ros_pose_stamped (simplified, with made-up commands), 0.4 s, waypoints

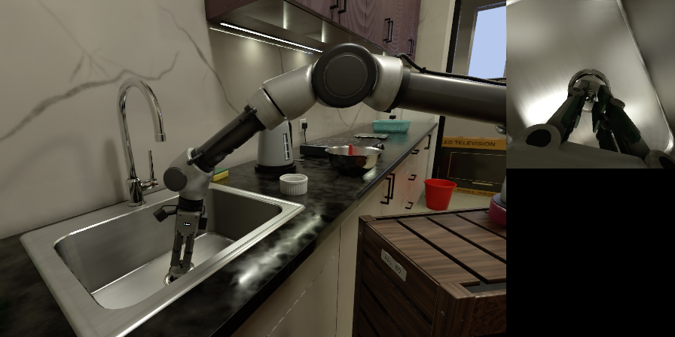R 480 690 61, -2 25 -97, 100 7 0, 17. Camera -131 533 452, 97 -8 -25, -9 -99 -5
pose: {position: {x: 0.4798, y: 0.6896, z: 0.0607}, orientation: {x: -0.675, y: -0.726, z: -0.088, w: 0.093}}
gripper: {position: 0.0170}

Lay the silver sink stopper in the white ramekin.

pose: {position: {x: 0.5130, y: 0.6105, z: 0.1799}, orientation: {x: -0.675, y: -0.727, z: -0.087, w: 0.093}}
gripper: {position: 0.0000}
